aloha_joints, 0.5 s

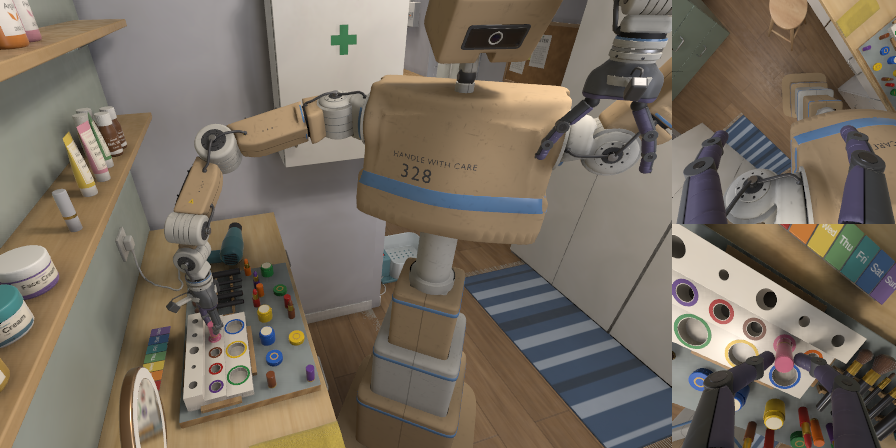R joints 76 56 -117 70 -51 5 -138, 357 -504 879, 0 0 -100, -41 -91 0, 21, tips 0 -19 146, 0 19 146. L joints -2 146 71 125 -74 77 -90, 169 226 1387, 0 0 -100, 0 -100 0, 126, tips 0 75 146, 0 -74 147. Torso joints 652. Base. Camera 844 52 1620, -78 -32 -54, -38 93 -1
[-0.032, 2.555, 1.239, 2.182, -1.293, 1.349, -1.568, 1.00, 0.000, 0.075, 0.146, 0.000, -0.074, 0.147, 1.330, 0.980, -2.044, 1.230, -0.887, 0.079, -2.411, 0.17, 0.000, -0.019, 0.146, 0.000, 0.019, 0.146, 0.652, 0.000, 0.000, 0.000]

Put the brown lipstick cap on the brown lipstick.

[-0.031, 2.555, 1.239, 2.182, -1.293, 1.349, -1.568, 1.00, 0.000, 0.075, 0.146, 0.000, -0.074, 0.147, 1.389, 1.015, -2.030, 1.306, -0.951, 0.056, -2.383, 0.25, 0.000, -0.025, 0.146, 0.000, 0.024, 0.146, 0.652, 0.000, 0.000, 0.000]
